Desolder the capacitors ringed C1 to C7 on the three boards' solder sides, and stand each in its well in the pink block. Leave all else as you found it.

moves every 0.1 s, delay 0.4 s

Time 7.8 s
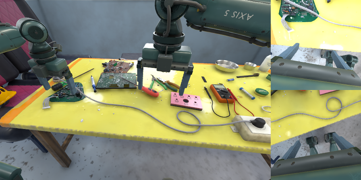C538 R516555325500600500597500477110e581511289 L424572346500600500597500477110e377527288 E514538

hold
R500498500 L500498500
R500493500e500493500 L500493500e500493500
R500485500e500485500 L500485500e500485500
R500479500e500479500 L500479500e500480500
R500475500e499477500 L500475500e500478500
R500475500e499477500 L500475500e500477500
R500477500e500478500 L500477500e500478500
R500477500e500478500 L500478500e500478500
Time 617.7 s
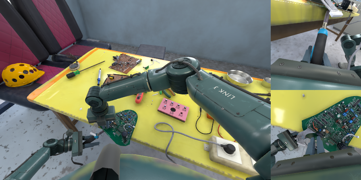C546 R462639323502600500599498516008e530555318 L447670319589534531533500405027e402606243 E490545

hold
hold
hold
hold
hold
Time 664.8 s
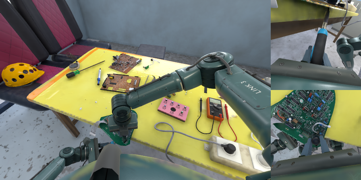C545 R488641315502600500599498516026e555555324 L472673312589534530532500405027e409612235 E490545

hold
hold
hold
hold
hold
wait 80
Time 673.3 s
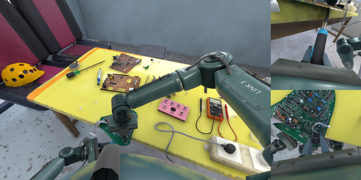C545 R488641315502600500599498516026e555555324 L472672312589534530532500405027e408612235 E490545

hold
hold
hold
hold
L500499500
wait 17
L500499500
hold
hold
hold
hold
hold
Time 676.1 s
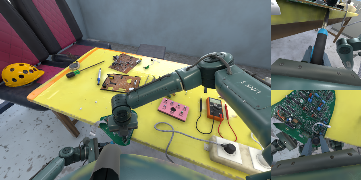C545 R488641315502600500599498516026e555555324 L472672312589534530532500405027e408612235 E490545

hold
hold
hold
hold
hold
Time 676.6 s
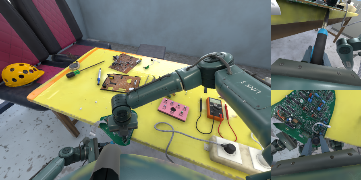C545 R488641315502600500599498516026e555555324 L472672312589534530532500405027e408612234 E490545

hold
hold
hold
hold
hold
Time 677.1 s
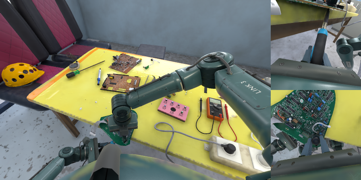C545 R488641315502600500599498515026e555555324 L472672312589534530532500405027e408612234 E490545

hold
hold
hold
hold
hold
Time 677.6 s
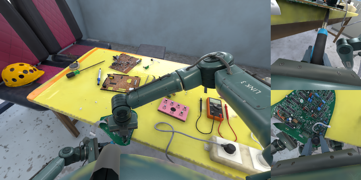C545 R488641315502600500599498515026e555555324 L472672312589534530532500405027e408612234 E490545

hold
hold
hold
hold
hold
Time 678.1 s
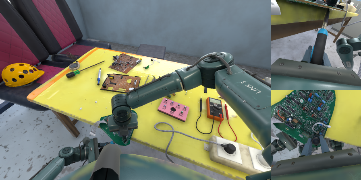C545 R488641315502600500599498516026e555555324 L472672312589534530532500405027e408612235 E490545

hold
hold
hold
hold
hold
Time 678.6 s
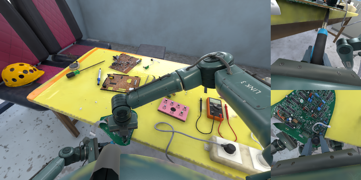C545 R488641315502600500599498516026e555555324 L472672312589534530532500405027e408612235 E490545

hold
hold
hold
hold
hold
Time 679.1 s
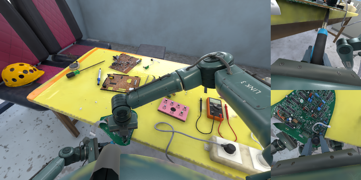C545 R488641315502600500599498516026e555555324 L472672312589534530532500405027e408612235 E490545

hold
hold
hold
hold
hold
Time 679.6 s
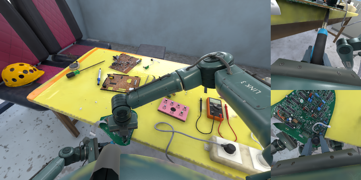C545 R488641315502600500599498516026e555555324 L472672312589534530532500405027e408612235 E490545

hold
hold
hold
hold
hold
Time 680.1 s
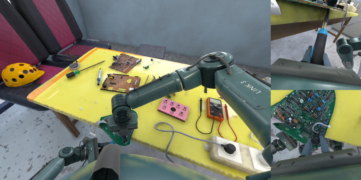C545 R488641315502600500599498515026e555555324 L472672312589534530532500405027e408612235 E490545

hold
hold
hold
hold
hold
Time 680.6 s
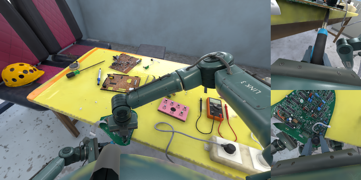C545 R488641315502600500599498516026e555555324 L472672312589534530532500405027e408612235 E490545

hold
hold
hold
hold
hold
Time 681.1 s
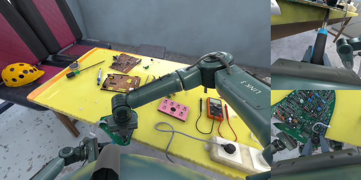C545 R488641315502600500599498515026e555555324 L472672312589534530532500405027e408612235 E490545

hold
hold
hold
hold
hold
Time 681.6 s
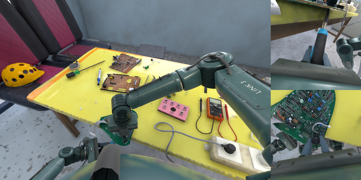C545 R488641315502600500599498516026e555555324 L472672312589534530532500405027e408612235 E490545

hold
hold
hold
hold
hold
